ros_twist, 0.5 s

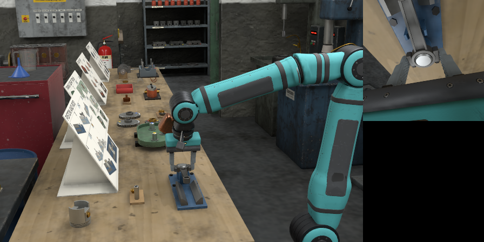R 372 330 53, 20 -13 -97, 53 85 0, 58. Base. Camera -698 1214 603, 74 -61 -27, -64 -77 -2

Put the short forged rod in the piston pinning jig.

twist: {linear: {x: 0.000, y: 0.000, z: -0.002}, angular: {x: -0.01, y: 0.00, z: -0.02}}
gripper: {position: 0.076}
cmd_vel: {linear: {x: 0.000, y: 0.000}, angular: {z: 0.000}}
